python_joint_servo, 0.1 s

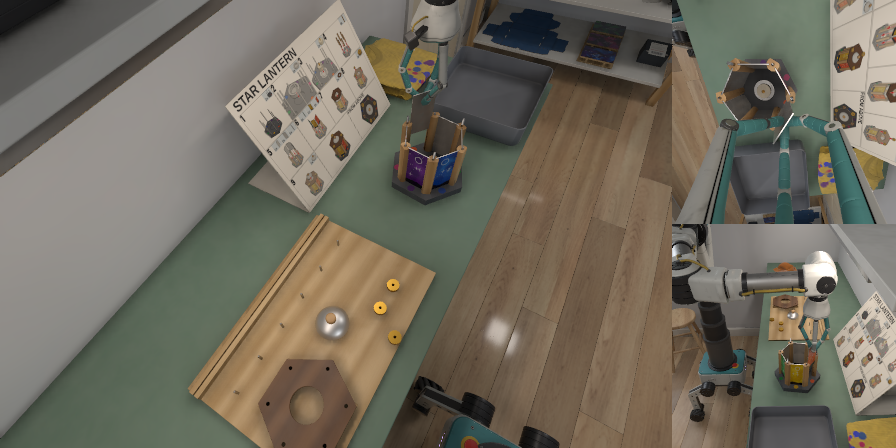R joints 81 77 -76 77 -93 92 -142, 506 -543 187, 1 1 -100, 78 -62 0, 0, tips 0 -6 198, 3 3 199, -4 3 198. Torso joints 371. Base. Camera 312 67 706, 33 -41 -85, -86 -51 -8
arm.servo_j([1.409, 1.343, -1.321, 1.341, -1.623, 1.612, -2.479])
arm.gripper.move(0.000)
arm.move_thumb(0.000, -0.006, 0.198)
arm.move_index(0.003, 0.003, 0.199)
arm.move_middle(-0.004, 0.003, 0.198)
torso.move(0.371)
base.move(0.000, 0.000, 0.000)

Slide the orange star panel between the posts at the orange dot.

arm.servo_j([1.369, 1.346, -1.408, 1.330, -1.590, 1.479, -2.491])
arm.gripper.move(0.044)
arm.move_thumb(0.000, 0.021, 0.187)
arm.move_index(-0.029, -0.017, 0.180)
arm.move_middle(0.028, -0.016, 0.180)
